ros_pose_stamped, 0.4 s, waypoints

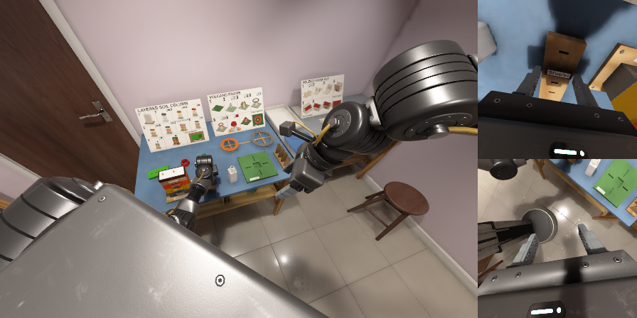R 373 34 482, -3 33 -94, 100 8 0, 74. L 494 435 42, 14 15 -98, -71 70 0, 60. Base. Head 28 50. Camera 118 36 840, 57 30 -77, 47 -88 0
right_pose: {position: {x: 0.3729, y: 0.0341, z: 0.4822}, orientation: {x: -0.668, y: -0.725, z: -0.113, w: 0.124}}
right_gripper: {position: 0.0740}
left_pose: {position: {x: 0.4944, y: 0.4349, z: 0.0418}, orientation: {x: -0.384, y: 0.917, z: 0.042, w: 0.094}}
left_gripper: {position: 0.0599}
base: {forward: 0.0000, left: 0.0000, turn_left: 0.000}
head: {pan: 0.487, tilt: 0.871}

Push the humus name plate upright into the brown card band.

right_pose: {position: {x: 0.3728, y: 0.0344, z: 0.4821}, orientation: {x: -0.668, y: -0.725, z: -0.113, w: 0.124}}
left_pose: {position: {x: 0.4944, y: 0.4350, z: 0.0402}, orientation: {x: -0.384, y: 0.917, z: 0.042, w: 0.096}}
left_gripper: {position: 0.0569}
base: {forward: -0.0001, left: 0.0000, turn_left: 0.000}
